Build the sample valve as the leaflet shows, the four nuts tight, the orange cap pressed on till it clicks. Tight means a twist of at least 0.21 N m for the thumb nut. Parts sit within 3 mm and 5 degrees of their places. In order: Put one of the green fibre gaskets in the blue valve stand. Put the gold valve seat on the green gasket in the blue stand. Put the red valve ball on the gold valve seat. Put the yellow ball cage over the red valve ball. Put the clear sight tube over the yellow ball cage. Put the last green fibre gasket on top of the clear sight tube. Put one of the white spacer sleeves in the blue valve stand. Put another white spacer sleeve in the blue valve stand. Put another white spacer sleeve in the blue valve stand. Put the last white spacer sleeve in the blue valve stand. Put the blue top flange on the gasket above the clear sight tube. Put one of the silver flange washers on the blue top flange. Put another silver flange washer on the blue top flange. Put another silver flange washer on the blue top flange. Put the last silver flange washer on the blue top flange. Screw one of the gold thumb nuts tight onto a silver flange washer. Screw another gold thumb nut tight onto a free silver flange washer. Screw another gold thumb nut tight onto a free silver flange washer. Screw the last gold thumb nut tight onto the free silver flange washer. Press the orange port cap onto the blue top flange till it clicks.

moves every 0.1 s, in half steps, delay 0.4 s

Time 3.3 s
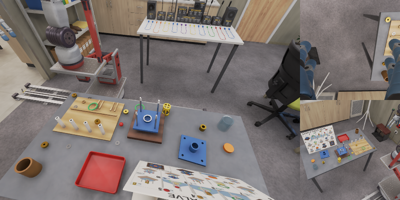C546 R338564405500600500599500483126t518426647i518574647m482574647r482426647e369490492

hold
B500502502
B500509507
B500519515
B500529524
B501538532
B502547538
B503554544
B505561549
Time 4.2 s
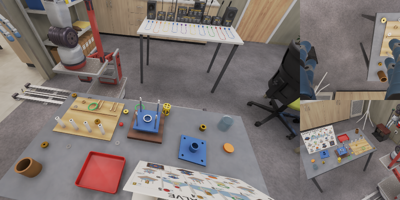C546 R350564402500600500599500487126t518426647i518574647m482574647r482426647e377490491

B508566554
B512570557
B515572559
B517572559
B520571559
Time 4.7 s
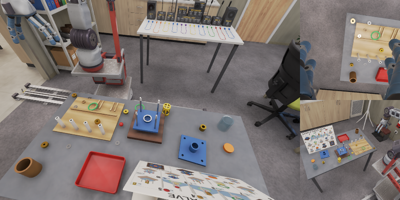C546 R401564394500600500600500502126t518426647i518574647m482574647r482426647e414490486

B523568558
B525565556
B525559552
B525552547
B523545541
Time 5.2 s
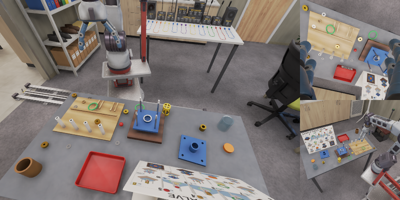C546 R476564389500600500597500525126t518426647i518574647m482574647r482426647e463490482

B521537535
B517529528
B513521521
B508512513
hold
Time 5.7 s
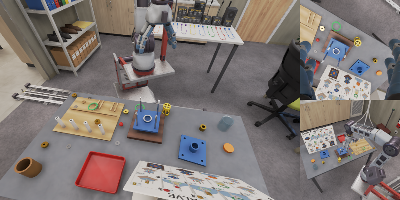C546 R524564390500600500592500539126t518426647i518574647m482574647r482426647e500490480

hold
hold
hold
hold
R488516496500504500500t500502500i500498500m500498500r500502500
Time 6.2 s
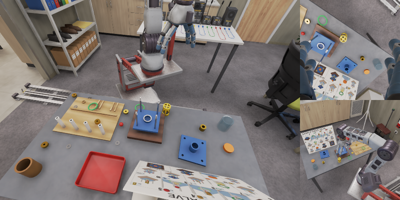C546 R533564390500600500591500542126t518426647i518574647m482574647r482426647e509490480

R472534493500510500500t500506500i500494500m500494500r500506500
R454556488500516500500t500509500i500491500m500491500r500509500
R445574485500520500500t500510500i500490500m500490500r500510500
R435592483500526500500t500510500i500490500m500490500r500510500
R427602481500528500500t500507500i500489500m500489500r500511500
R423608479499528502500t500506500i500489500m500489500r500511500
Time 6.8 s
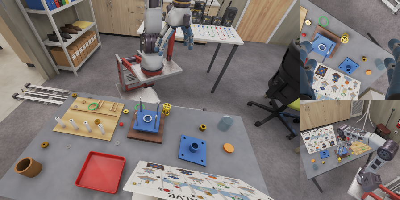C546 R530568389500600500593500538123t518430647i518569647m482569647r482431647e510490479

R423610479499528502500t500505500i500489500m500489500r500511500
R427608481499528502500t500506500i500489500m500489500r500511500
R429602482499526502500t500507500i500489500m500489500r500511500
R438590485499524502500t500508500i500489500m500489500r500511500
R446576486499520502500t500508500i500490500m500490500r500510500
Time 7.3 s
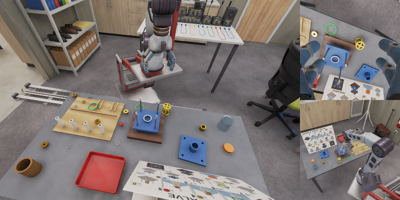C546 R511595383501600500599499514091t518444647i518552647m482552647r482448647e513489466

R459560488499516502500t500509500i500495500m500495500r500505500
R471544492499510502500t500509500i500496500m500496500r500504500
R484524496499506502500t500509500
Rt500504500
Ri500498499m500498499r500502499
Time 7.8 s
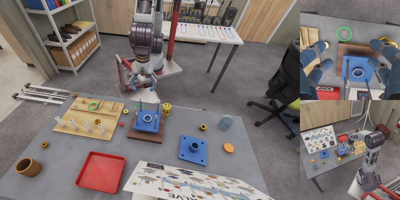C546 R498615380501600500600499495067t518454647i518538647m482538647r482462647e509491447

Rt500504499i500492499m500492499r500508499
Rt500502500i500499500m500499500r500501500
R501504498i500501500m500501500r500499500
R502518496e502518496
R502536496e504536496
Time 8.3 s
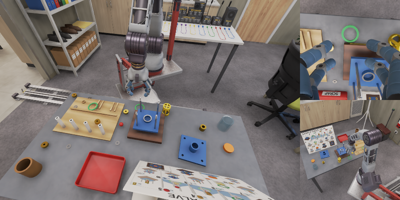C546 R495619379500600500600500492051t518465647i518532646m482532646r482468646e508491444

R501550498e504546496
R499552502e502546492
R499552502e502544492
R499544502e504542497
R499532502e505540507
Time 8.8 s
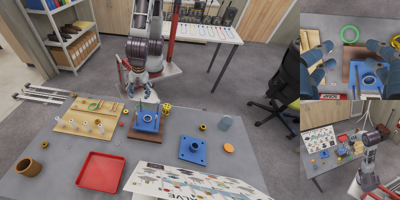C546 R495626378500600500600500492053t518465647i518535646m482535646r482465646e509497443

Re504526509
hold
hold
hold
hold
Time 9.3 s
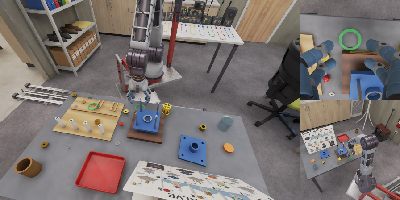C546 R495635378500600500600500492053t518465647i518535646m482535646r482465646e510507443

R501510503500506500500
R502522505502512501500
R502532505502512501500
R502538501
R500542500500502500500
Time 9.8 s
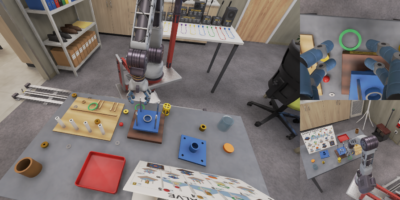C546 R495636379500600500600500490053t518465647i518535646m482535646r482465646e510507443

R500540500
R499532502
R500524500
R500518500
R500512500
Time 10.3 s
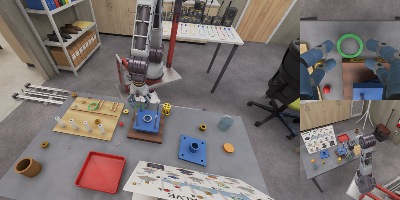C546 R495645379500600501599500485053t518465647i518535646m482535646r482465646e508509435

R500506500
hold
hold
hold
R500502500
